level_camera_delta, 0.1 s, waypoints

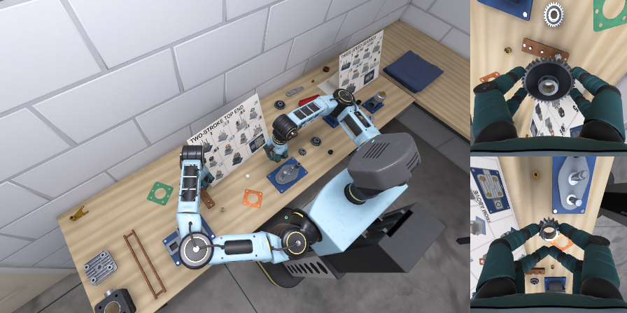R 208 863 463, 1 100 0, 61 -1 -79, 26, tips 19 -20 131, 19 22 131, -19 6 126, -19 -6 126. L -114 888 354, 0 100 0, -82 0 57, 65, tips 19 40 131, 19 -41 131, -19 -42 131, -19 42 131. Base. Camera 1068, 4 88 46, 100 -4 0

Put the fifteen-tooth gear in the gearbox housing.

R500500499500499500486t500514495i500477491m500494498r500505497 L500499500501498500485t499479498i503537492m504537491r504463491 B492458500
